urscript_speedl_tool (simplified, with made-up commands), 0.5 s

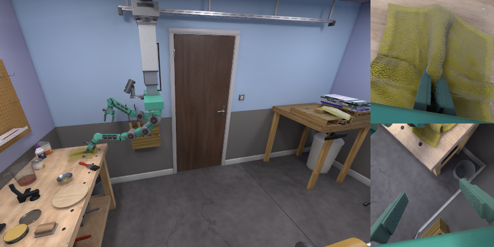R -935 750 1812, -14 92 -38, -95 -1 33, 104. L -1094 993 1489, -66 74 -16, -23 0 97, 7. Base. Camera 1989, 0 40 92, 100 0 0

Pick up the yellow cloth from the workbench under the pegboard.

right: speedl(in_tool([0.000, 0.000, 0.000, 0.00, 0.00, 0.00]), a=5)
right: rq_move(0)
left: speedl(in_tool([0.093, -0.042, -0.121, 0.09, -0.02, -0.12]), a=5)
left: rq_move(242)
set_base([0.000, 0.000, 0.000])
